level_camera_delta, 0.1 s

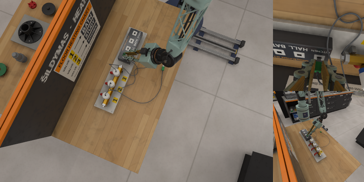R -56 1013 389, -68 68 28, -38 0 -93, 17. Camera 1119, 0 99 15, 100 0 0

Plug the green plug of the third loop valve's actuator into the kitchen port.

R500505500500500500490
